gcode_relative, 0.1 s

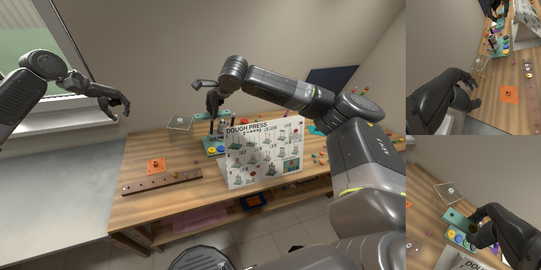R 540 -189 308, 0 0 -100, 100 1 0, 26, tips 15 26 124, 23 67 125, 6 67 125, -10 42 56, -22 41 51. L 587 176 333, 0 0 -100, -58 82 0, 27, tips 15 -26 125, 24 -68 125, 6 -68 125, -10 -40 66, -21 -39 59. Base. Head -15 42. Camera 77 -22 634, 71 -19 -68, -26 -97 0

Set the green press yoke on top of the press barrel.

T1 G91 G1 X17.4 Y-15.8 Z0.2 A0.0 B0.2 C-0.2 S11.7
T2 G91 G1 X0.0 Y0.0 Z0.0 A0.0 B0.0 C0.0 S26.9
